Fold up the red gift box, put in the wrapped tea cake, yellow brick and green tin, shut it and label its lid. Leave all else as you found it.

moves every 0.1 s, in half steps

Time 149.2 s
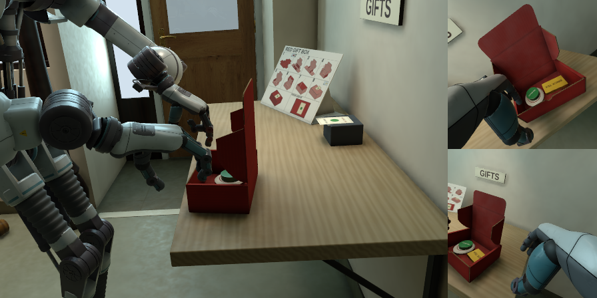C521 R470583436523591536597474504071t521512653i530603654m505603654e323536389 L471597524500600500401500514043t521485653i521399655m509445593e442563643

B482480526
B489488517
B495495507
hold
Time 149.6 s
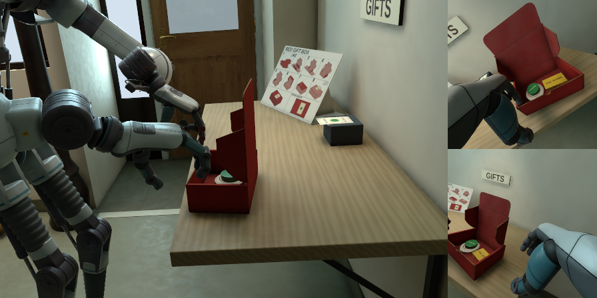C521 R469583438521591537596474510071t521512653i530603654m505603654e325535383 L465597526501600500400501508043t521485653i521399655m509445593e431563643

hold
hold
hold
L500500500500502500500
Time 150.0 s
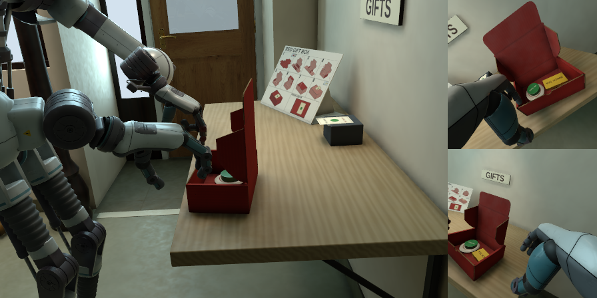C521 R469584438521591537596474509071t521512653i530603654m505603654e325535384 L466597526500600500400500508043t521485653i521399655m509445593e431563643

L510500514500516500500
L520500529500530500500
L527498538500536500500
R501494506t500502500i499497500m500498500 L527500540498538500500
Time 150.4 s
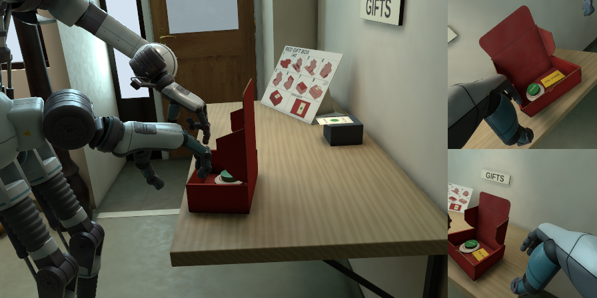C521 R469583438521591537596474509071t521512653i530603654m505603654e325535384 L470597532501600501404500528043t521485653i521399655m509445593e431557653

R506466531500506500500t500506500i499495500m500495500 L527500538498538502500
R514432559500512500500i500495500 L525500538498538502500e494438570
R519412577500516500500t500505500i500495500m500495500 L527498536498538502500
R521410580500516500500t500504500m500496500 L527498538498540500500
